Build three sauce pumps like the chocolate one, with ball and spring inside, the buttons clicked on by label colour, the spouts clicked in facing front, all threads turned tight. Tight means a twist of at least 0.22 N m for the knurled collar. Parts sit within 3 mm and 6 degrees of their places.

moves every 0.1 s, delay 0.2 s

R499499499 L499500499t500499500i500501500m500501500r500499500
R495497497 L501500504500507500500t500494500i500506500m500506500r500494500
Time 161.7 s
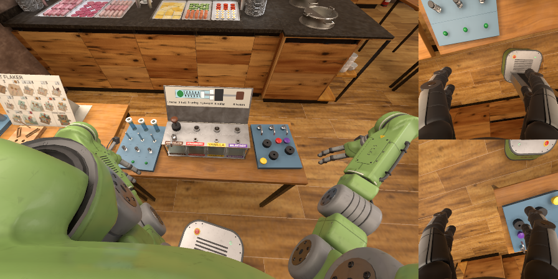C556 R639656323500600500404500529126t518426647i518574647m482574647r482426647e587609268 L407656313500600500596500471126t518574647i518426647m482426647r482574647e456615258

R488494495500501500500 L503499511500518500500t500488500i500512500m500512500r500488500e495503506
R478490492 L504499518500529500500t500489500i500512500m500512500r500488500e492505511
R470485489500502500500 L505499525500538500500t500491500i500511500m500511500r500489500
R470485489500502500500 L506499528500543500500t500494500i500511500m500511500r500489500
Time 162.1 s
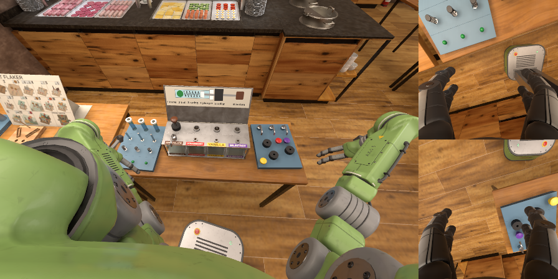C556 R634654321500600500404500530126t518426647i518574647m482574647r482426647e583609266 L408655318500600500586500448110t518563647i518437647m482437647r482563647e454616261

R477489491500502500500 L507499528501544499500t500495500i500511500m500511500r500489500e491498516
R486493494 L508498528501544499500t500495500i500509500m500509500r500491500e491501518
R492497497 L509498529501544500500t500493500i500504500m500504500r500496500e492500519
R496499498e499500500 L509498528501544500500t500492500i500503500m500503500r500497500e493495518
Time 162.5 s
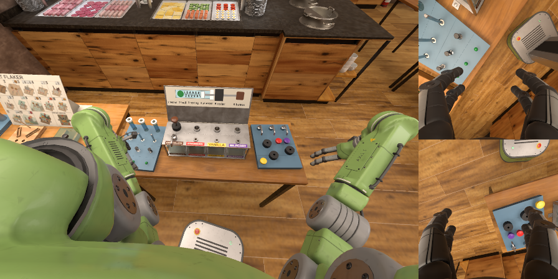C556 R625649318501600501405501532126t518426647i518574647m482574647r482426647e577609261 L412655331500600500535500406090t518556647i518449647m482449647r482551647e450615268

L509498527501544500500t500497501i500510500m500510500r500490500e494495519
L510497527501544500500t500482499i500533495m500533495r500467495e495495519
Re501500501 L511496526501544500500t500499500i500499500m500499500r500501500e496494519
L511494525501544500500t500501499e497495519
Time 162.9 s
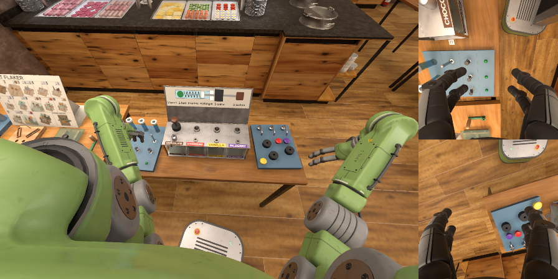C556 R623649317500600500405500532126t518426647i518574647m482574647r482426647e576610260 L416655344500600500469500405069t518547648i518462647m482462647r482538647e447613276

L513494525500544500500
L514494525500544500500
L515493525501544500500
L515493524501544499500e500493519
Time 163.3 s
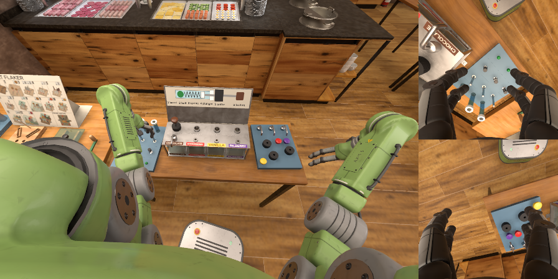C556 R623649317500600500405500532126t518426647i518574647m482574647r482426647e576610261 L422653355500600499416499445079t518548647i518453647m482453647r482547647e447610285

L514492524501544500500
L513493522501540500500
L512494519501534500500
L508496513501524500500
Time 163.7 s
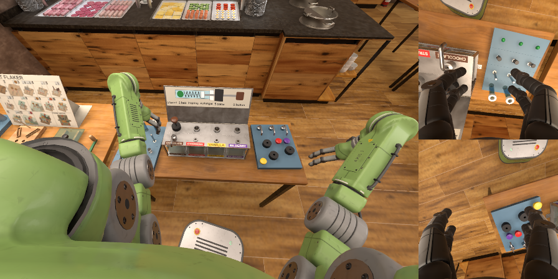C556 R623649317500600500405500532126t518426647i518574647m482574647r482426647e576610260 L428650366500600500400500507079t518548647i518452647m482452647r482548647e447605293

L504497506500514500500
L501498501500506500500
L500499500
L500500499
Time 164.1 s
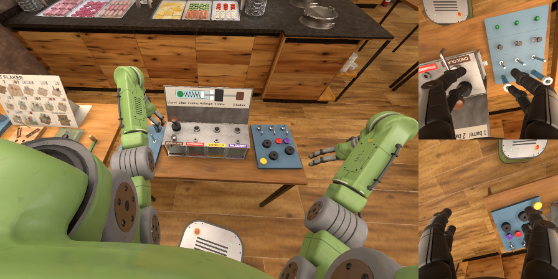C556 R623649317500600500405500532126t518426647i518574647m482574647r482426647e576610260 L431649370500600500405500532079t518548647i518452647m482452647r482548647e447603297

hold
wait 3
R500499498 L500499498
hold
L499499498
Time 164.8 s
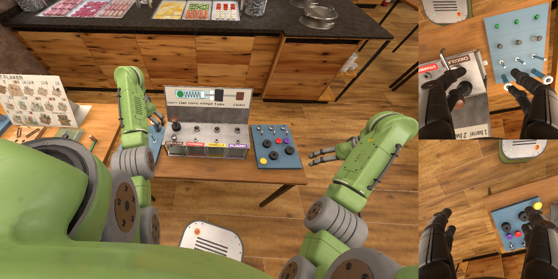C556 R623649317500600500405500532126t518426647i518574647m482574647r482426647e576610260 L431649370500600500405500532079t518548647i518452647m482452647r482548647e447603296

hold
hold
L500499499 B501500502
B508500511
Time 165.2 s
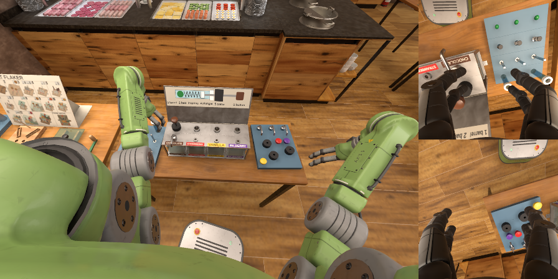C556 R623649317500600500405500532126t518426647i518574647m482574647r482426647e576610260 L431649370500600500405500532079t518548647i518452647m482452647r482548647e447603296

B519501528
B530502545
B537503556
B540504561
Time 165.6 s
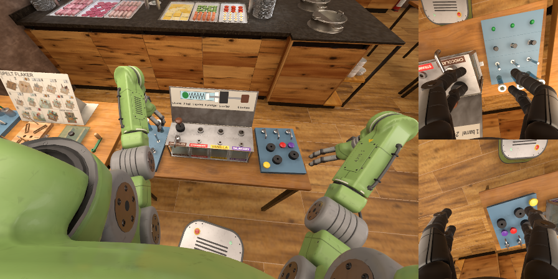C556 R623648318500600501405500532126t518426647i518574647m482574647r482426647e576610264 L431648372500600501405500532079t518548647i518452647m482452647r482548647e447603300

B538504558
B532503549
B522502534
B510501516
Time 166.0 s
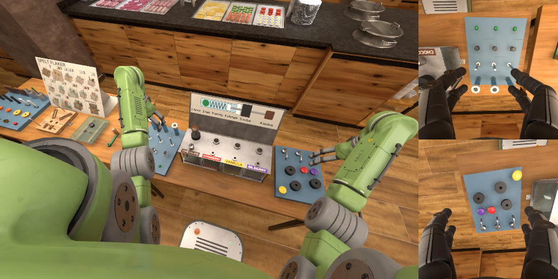C556 R623649316500600499405500532126t518426647i518574647m482574647r482426647e575610258 L430649369500600499405500532079t518548647i518452647m482452647r482548647e446603294

hold
hold
hold
hold
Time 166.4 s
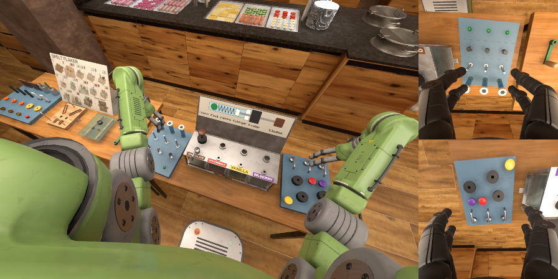C556 R623648316500600500405500532126t518426647i518574647m482574647r482426647e576610260 L431648370500600500405500532079t518548647i518452647m482452647r482548647e447603296

hold
hold
hold
hold
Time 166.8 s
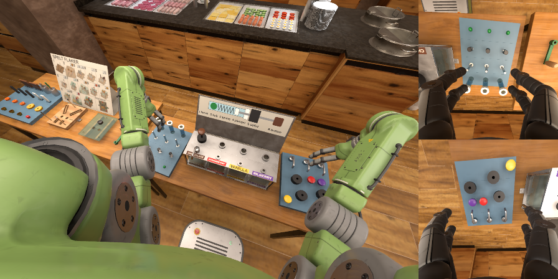C556 R623649317500600500405500532126t518426647i518574647m482574647r482426647e576610260 L431649370500600500405500532079t518548647i518452647m482452647r482548647e447603296

hold
Rt500502500i500499500m500499500r500501500 L509504504t500498500i500501500m500501500r500499500
Rt500507500i500493500m500493500r500507500 L519512514t500492500i500507500m500507500r500493500
Rt500512500i500488500m500488500r500512500 L531521524t500488500i500511500m500511500r500489500
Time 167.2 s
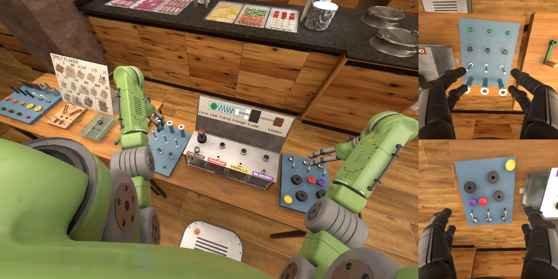C556 R623649317500600500405500532126t518427647i518573647m482573647r482427647e576610261 L432650371500600500405500532079t518548647i518452647m482452647r482548647e448603298

Rt500511500i500489500m500489500r500511500 L540526530t500489500i500511500m500511500r500488500
Rt500509499i500490499m500490499r500510499 L544529532t500489500i500512500m500512500r500488500
Rt500506500i500489500m500489500r500511500 L543528532t500495499i500508499m500508499r500492499
Rt500504500i500489500m500489500r500511500 L536523526t500481495i500528492m500528492r500473492
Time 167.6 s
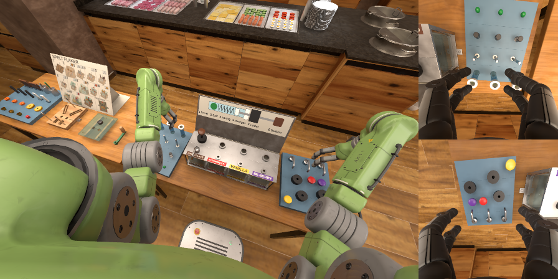C556 R623649317500600500405500532104t518440647i518560647m482560647r482440647e576610260 L448661383500600499405500532054t518534647i518464647m482464647r482536647e453607307

Rt500505500i500488500m500488500r500512500 L528516519502501499500t500498500i500503500m500503500r500497500
Rt500507500i500489500m500489500r500511500 L517510511t500488498i500517496m500517496r500483496
Rt500508500i500489500m500489500r500511500 L508505505t500507502i500489503m500489503r500511503
Rt500508500i500488500m500488500r500512500 Lr500508502
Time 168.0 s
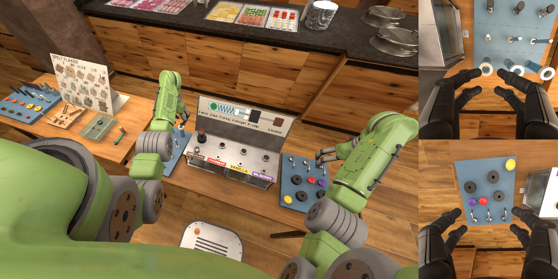C556 R623649316500600500405500532084t518447647i518546647m482546647r482454647e575610260 L460669392500600499406500533030t518524645i518478645m482478645r482522645e457608315

Rt500509500i500488500m500488500r500512500 Lt500508502
Rt500509500i500495500m500495500r500505500 L500499499i500495501m500495501r500505501
Rt500509500i500495500m500495500r500505500
Rt500511500 L500500499
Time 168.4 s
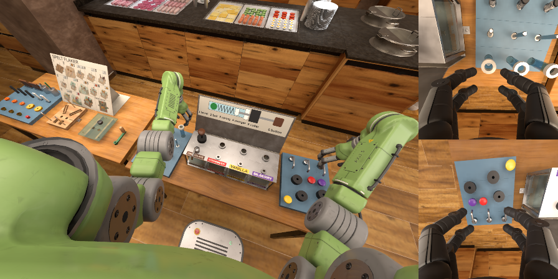C556 R623649316500600500405500532060t518458647i518534647m482534647r482466647e576610260 L461669393500600500406500533043t518530647i518471646m482471646r482529647e458608316

Rt500508499i500485497m500485497r500515497 L499506500
Rt500501500i500498500m500498500r500502500 L499514501
Rt500502500i500499500m500499500r500501500 L499517500
Ri500506501m500506501r500494501 L499516500
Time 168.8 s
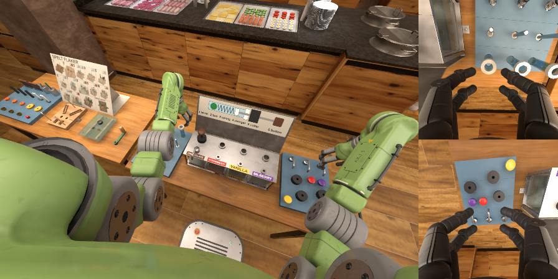C556 R623649316500600500405500532042t518467646i518525646m482525646r482475646e575610260 L461673394500600500406500533044t518530647i518470647m482470647r482530647e458609316

L500512499
Ri500502500m500502500r500498500 L500507499
hold
hold
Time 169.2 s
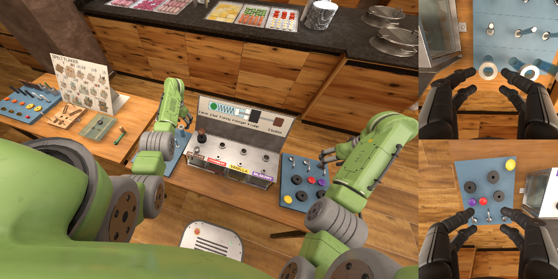C556 R623649316500600500405500532046t518469647i518531646m482531646r482469646e575610260 L461678394500600500406500533044t518530647i518470647m482470647r482530647e458611316

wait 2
Lt500495500i500505500m500505500r500495500
L499499499500499500500
Lt500495500i500505500m500505500r500495500
L499499499500500500500t500495500i500505500m500505500r500495500
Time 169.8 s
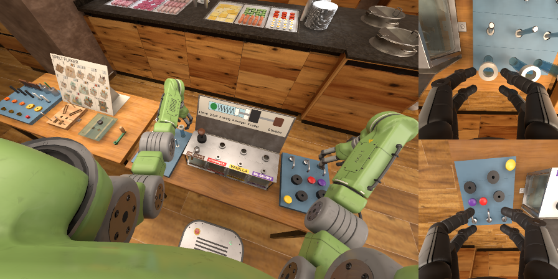C556 R623649316500600500405500532046t518469647i518531646m482531646r482469646e575610260 L461678394500600500405500532037t518526647i518473647m482473647r482527647e458611316

Lt500495500i500505500m500505500r500495500
Lt500499500i500501500m500501500r500499500
Lt500494498i500509498m500507498r500493498
Lt500489496i500516494m500514495r500486495
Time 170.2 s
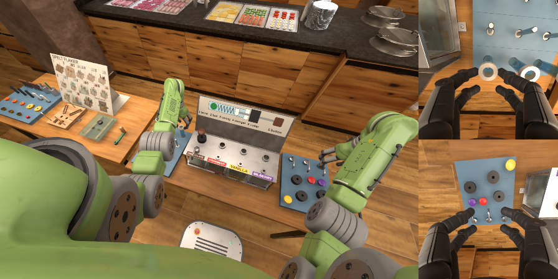C556 R623649316500600500405500532046t518469647i518531646m482531646r482469646e575610260 L461678394500600500405500532031t518523647i518476647m482478646r482522647e458611316

Lt500486495i500521492m500518493r500482493
L500498498i500519493m500513495r500487495
L500490498t500484495i500521493m500508497r500491497
L501479498m500504499r500496499
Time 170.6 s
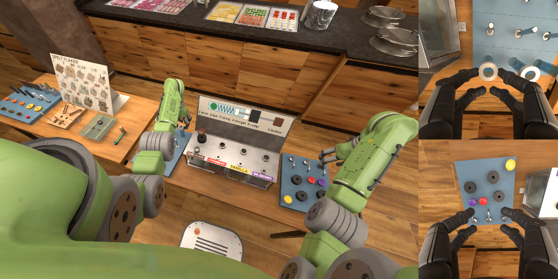C556 R623649316500600500405500532046t518469647i518531646m482531646r482469646e575610260 L461678394500600500405500532028t518522646i518478646m482493641r482507641e458611316

L505465496
L509454494t500488496i500518494m500501500r500499500
L513446492t500491497i500514496m500497502r500503502
L515443491t500493498i500511497m500494502r500506502
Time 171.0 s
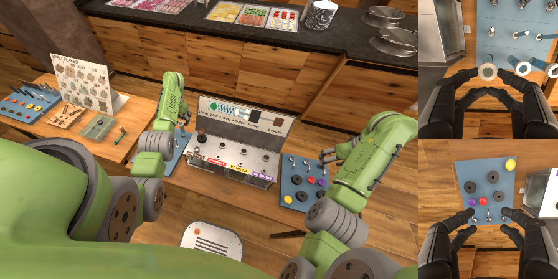C556 R623649316500600500405500532046t518469647i518531646m482531646r482469646e576610260 L463664393500600501405500532027t518521647i518477646m482493641r482506641e459607315

L516441491t500495499i500509498m500493503r500507503
L517445490t500496498i500507498m500493502r500507502
L523458487t500496499i500506499m500494502r500506502
L530475484i500505499
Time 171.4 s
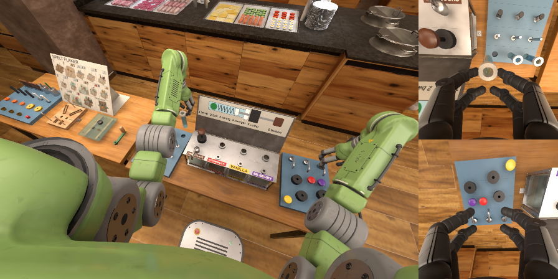C556 R623649316500600500405500532046t518469647i518531646m482531646r482469646e575610260 L470640389500600501405500532029t518522647i518477647m482487644r482513644e462596314

Re501501501 L541489480t500493498i500510497m500502499r500498499e517490490
L551498477t500488496i500517495m500509497r500491497e521498489
L556503476t500486495i500521493m500513495r500487495e523504489
L556505476i500520493m500510496r500490496
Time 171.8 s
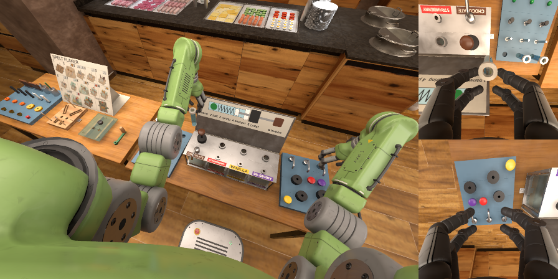C556 R623649316500600500405500532046t518469647i518531646m482531646r482469646e576611260 L488634381500600501405500532028t518522647i518477647m482486644r482513644e469593309

L556504477t500488496i500517494m500503499r500497499
L555505477t500490497i500513496m500497502r500503502
L555504477t500492498i500510498m500494503r500506503
L555504477t500494499i500507499m500492503r500508503
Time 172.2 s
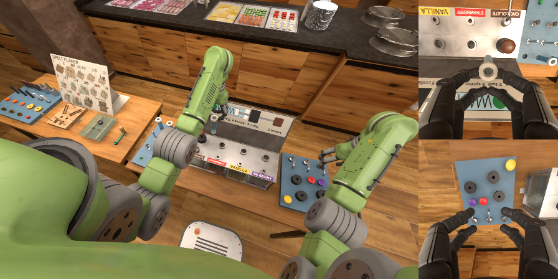C556 R623649316500600500405500532046t518469647i518531646m482531646r482469646e575610260 L513636371499600500405499532027t518521647i518478647m482492642r482507642e479595305

L555503477t500495499
L555503477t500496499i500507498m500495501r500505501
L555503477i500506498m500496501r500504501
L555504477t500497499e531496498
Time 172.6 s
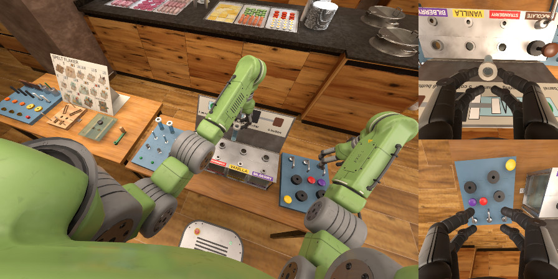C556 R623649316500600500405500532046t518469647i518531646m482531646r482469646e575610260 L538638361499600500405499532029t518522647i518477647m482485645r482515645e491597303

L555504477i500505499r500503501
L551503478m500498501
L541502483t500495499i500508498m500501500r500499500
L530501487t500494498i500510497m500503499r500496499
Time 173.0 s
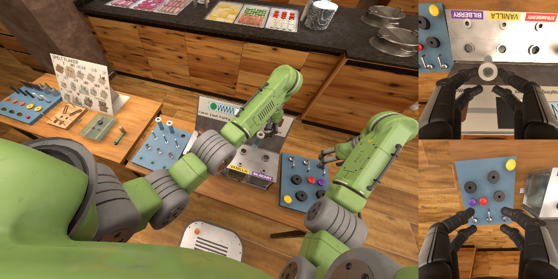C556 R623649316500600500405500532046t518469647i518531646m482531646r482469646e575610260 L562640351499600500405499532029t518522647i518477647m482482646r482518646e505594302

L517501492i500509497
L506500496i500507498m500501500r500499500
L501499498t500496498i500506498m500499500r500502500
Lt500496499i500505499m500498501
